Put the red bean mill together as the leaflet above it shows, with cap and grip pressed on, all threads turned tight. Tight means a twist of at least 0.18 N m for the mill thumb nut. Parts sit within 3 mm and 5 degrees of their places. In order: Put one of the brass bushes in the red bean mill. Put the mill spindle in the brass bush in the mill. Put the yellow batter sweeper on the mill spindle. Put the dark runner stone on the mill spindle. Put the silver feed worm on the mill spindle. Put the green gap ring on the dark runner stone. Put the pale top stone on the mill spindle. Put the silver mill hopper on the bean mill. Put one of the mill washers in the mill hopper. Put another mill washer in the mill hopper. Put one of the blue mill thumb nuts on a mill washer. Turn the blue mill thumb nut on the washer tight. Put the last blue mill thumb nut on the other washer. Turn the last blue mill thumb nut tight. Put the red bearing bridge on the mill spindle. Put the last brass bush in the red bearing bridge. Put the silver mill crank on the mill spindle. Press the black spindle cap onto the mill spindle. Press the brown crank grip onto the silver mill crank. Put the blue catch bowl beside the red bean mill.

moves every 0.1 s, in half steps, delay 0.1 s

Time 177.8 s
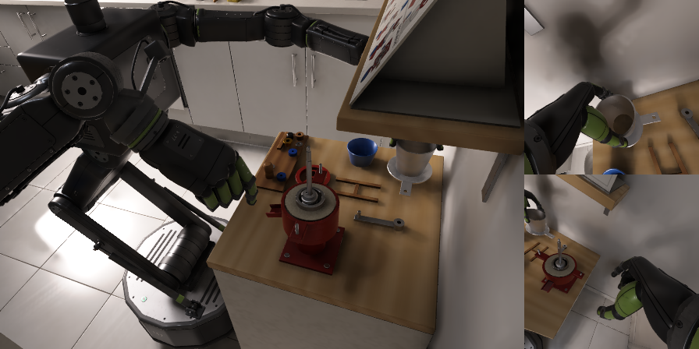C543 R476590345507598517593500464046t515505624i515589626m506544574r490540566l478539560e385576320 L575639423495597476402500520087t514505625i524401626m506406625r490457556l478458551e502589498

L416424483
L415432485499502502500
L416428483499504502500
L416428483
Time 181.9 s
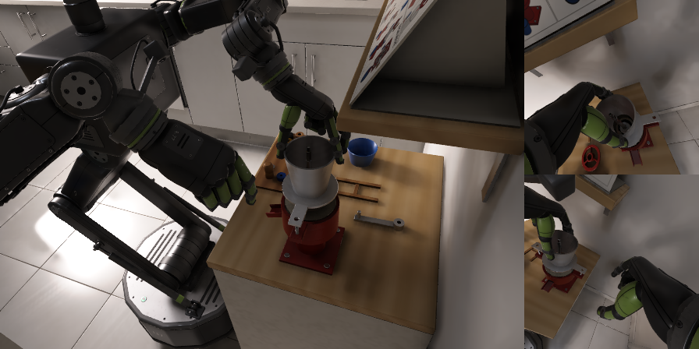C543 R476590345506598517593500464046t515505624i515589626m506544574r490540566l478539560e385575320 L509603376495597476402500519086t515505625i524401626m506406626r490457556l478458551e493563470

L497508510496498499500
L497510508496498499500
L498512506
L499510504
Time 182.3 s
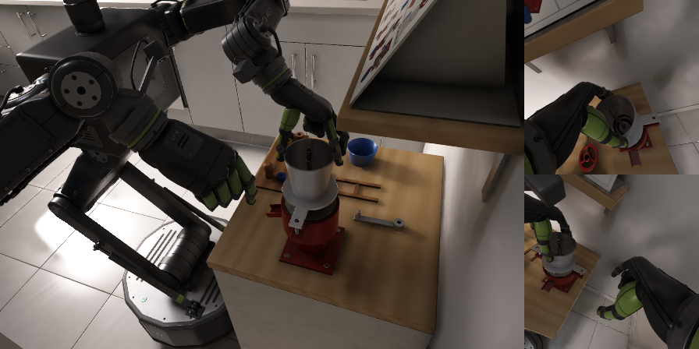C543 R476590345506598517593500464046t515505624i515589626m506544574r490540566l478539560e385575320 L509605377496596473402501517086t515505625i524401626m506406626r490457556l478458551e495564472

hold
L498498503
Lt500483502i498508501m501514499
hold
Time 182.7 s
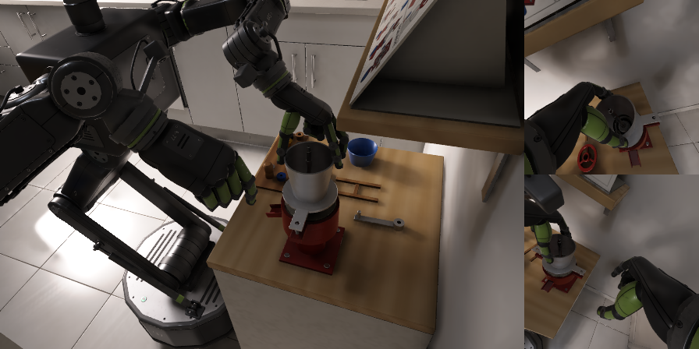C543 R476590345506598517593500464046t515505624i515589626m506544574r490540566l478539560e385575320 L509607377496596473401501517086t515505625i524401626m506407626r490457556l478458551e495565473

L499498502
L499508502i499505501
L498520503
L499524504
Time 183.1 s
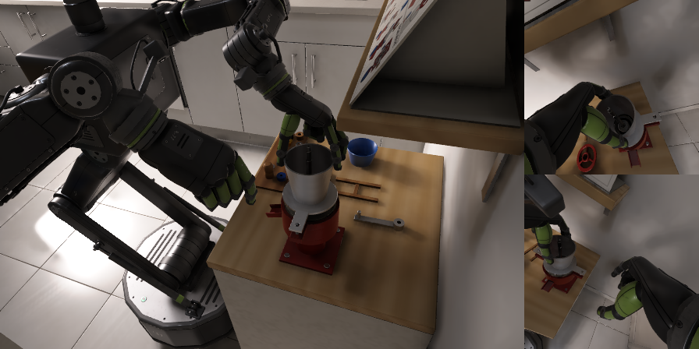C543 R475590345507598517593500464046t515505624i515589626m506544574r490540566l478539560e385575320 L509609377496596473401501517086t515505624i523402626m506407626r490457556l478458551e495566472

L500520503
L499510502
hold
hold
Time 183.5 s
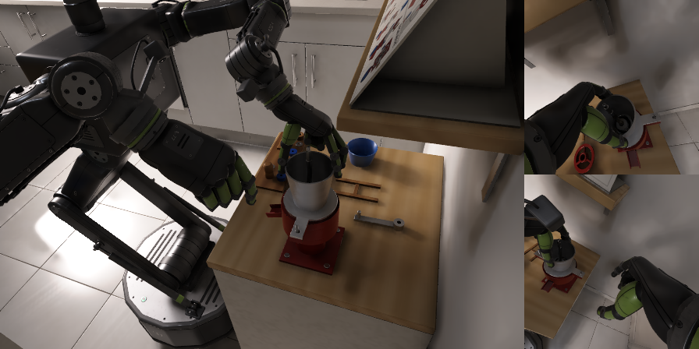C543 R476590345506598517593500464046t515505624i515589626m506544574r490540566l478539560e385575320 L509613377496596473401501517086t515505624i523402626m506407626r490457556l478458551e496569472

hold
L498498503t500492502i500503501m500507500
Lt499500500i500501500m500501500
Lt500502500i500499500m500498500
Lt500503500i500498500m500496500
Lt501504499i500497500m500489500r500501502l500501501
Lt501503499i500495499m500488500r500503503l501502505
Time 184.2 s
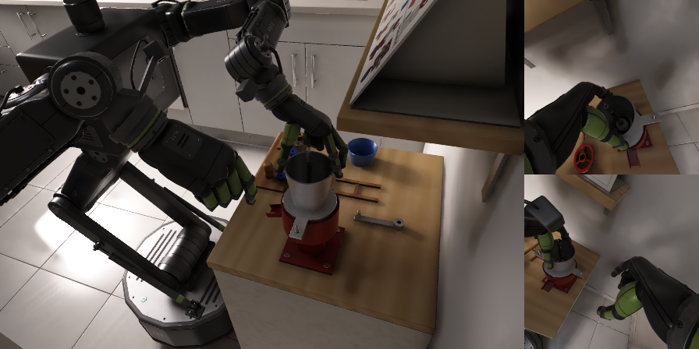C543 R475590345507598517593500464046t515505624i515589626m506544574r490540566l478539560e385575320 L509613377496596473401501517095t514510623i523399626m506403626r490457556l478458551e496569472

Lt501503499i500494498m500492499r500502506l500501504
Lt500501500i501496499r500501504l501502504
Lm500501500l501501504
L499486504m500501500r500500502l501501504
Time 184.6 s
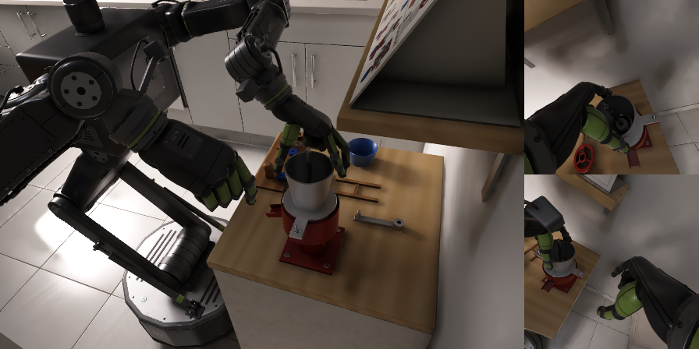C543 R476590345506598517593500464046t515505624i515589626m506544574r490540566l478539560e385575320 L509613377496596473401501517096t515513623i524394624m506393625r490460561l478461556e496569472

L499464504r500500502
L501460513503500500500r500500502
L503476530508502499500r500500502e499476512
L505498544511502498500r500500502
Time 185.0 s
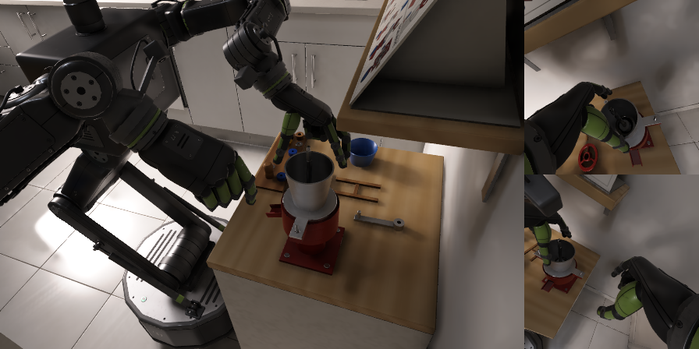C543 R475590345507598517593500464046t515505624i515589626m506544574r490540566l478539560e385575320 L509607379496597474402501517096t515512623i524394624m506394625r490460564l479461559e495566473

L505512551508500499500r500500502
L502516541
L501508523503500500500
hold
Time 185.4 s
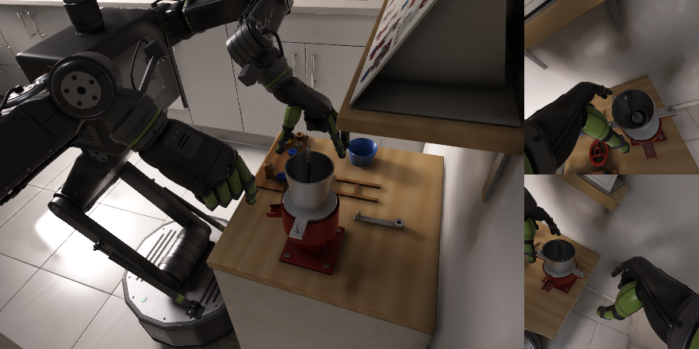C543 R476590345506598517593500464046t515505624i515589626m506544574r490540566l478539560e385575320 L511610388497598479402501518096t515512623i524394624m506394625r490460566l479461559e497565479

hold
hold
hold
hold
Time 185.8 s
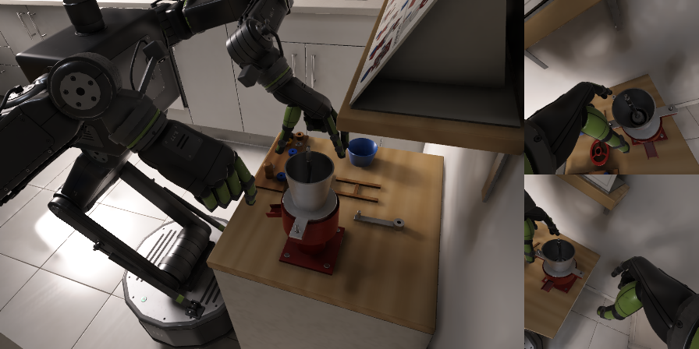C543 R475590345507598517593500464046t515505624i515589626m506544574r490540566l478539560e385575320 L510610388497598480402501518096t515512623i524394624m506394625r490460566l479461559e497565479

Li498500500m500506500
Li496500500m499533494
Li493501500m499555473
Li493501500m500550457
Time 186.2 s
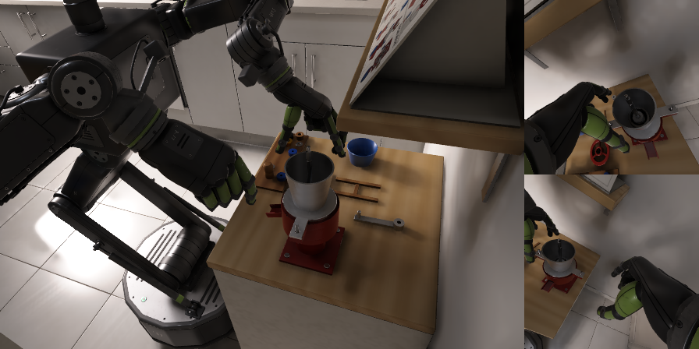C543 R476590345506598517593500464046t515505624i515589626m506544574r490540566l478539560e385575320 L510610388497598480402501518092t515512623i521394624m505417622r490460566l479461559e497565479

Lm501527461
hold
Lm501502493
Lm500501495
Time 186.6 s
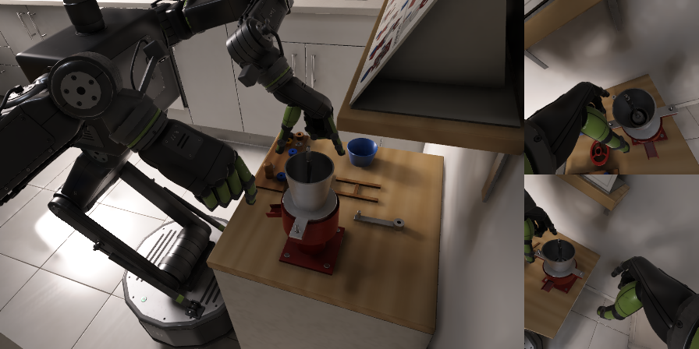C543 R475590345507598517593500464046t515505624i515589626m506544574r490540566l478539560e385575320 L510610388497598480402501518072t515512623i515395624m506456579r490460566l479461559e497565479

L498500506t500490501i500505501m500500496
L491512519t500484501i500511502
L486528537503502500500t500485499i500513501
L478542553506504499500t500489493i500513494
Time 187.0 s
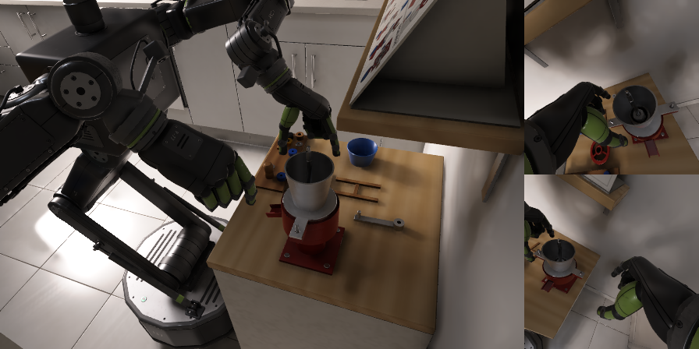C543 R475590345507598517593500464046t515505624i515589626m506544574r490540566l478539560e385575320 L509612390497598480402501518055t515500624i515403625m506456575r490460566l479461559e498566481

L474550566507504500500t501488486i500511490
L472556569507502500500t501490485i501512483e511516545
L472558569508502499500t501489489i501511488e510516544
L470558568508504499500t500490495i501510493e508520540
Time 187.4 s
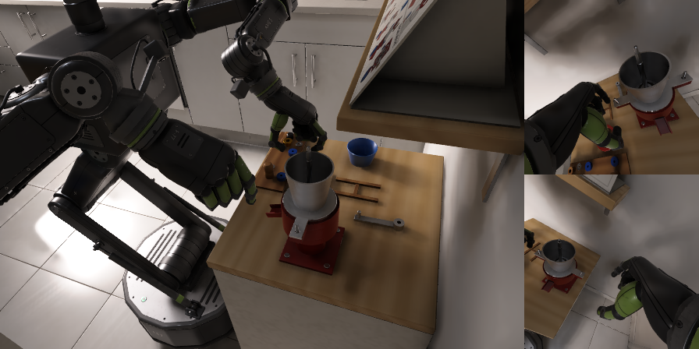C543 R476590345507598517593500464046t515505624i515589626m506544574r490540566l478539560e385575320 L504623403498599485402501520031t516485610i516421611m506456575r490460566l479461559e500569490

L472560569507504500500t500498499i500500499e507524542
L473560567506504499500t500495498i501504498m500500498r500500499l500499499e504524538
L473560567506504499500t500499500i500504500m500500499r500500501l500500501
L470560568508504499500t500498500r500500501l500500501
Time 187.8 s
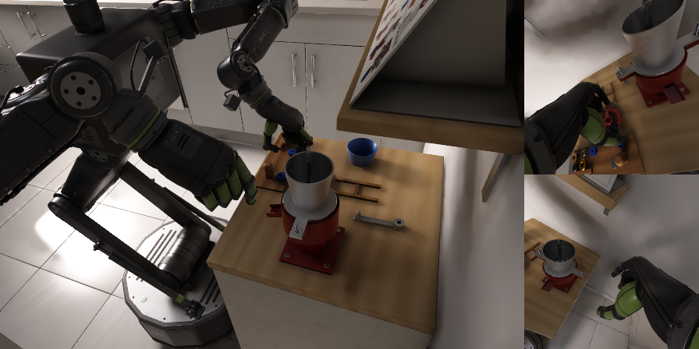C543 R475590345507598517593500464046t515505624i515589626m506544574r490540566l478539560e385576320 L499636418498599490403501523021t516478606i517427607m506456574r490460565l479461559e502574499

L470560568508502499500t500499500m500500501
L473560564507502498500t501498499i501504499m500501500r500500499l500500499
L474562566507504500500t500499500i500500499m500500501r500500499l500499500
L474562566507504500500i500499500e498528530
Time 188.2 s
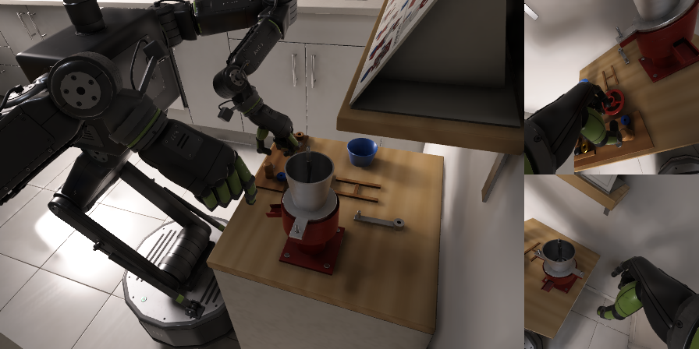C543 R475590345507598517593500464046t515505624i515589626m506544574r490540566l478539560e385576320 L493650432499600495403501526016t517476606i517432607m506457574r490460566l479461559e502581507

L475560561507504498500t500501500
L480548547r500500501
L486532529503502500500l500501500
L493516517
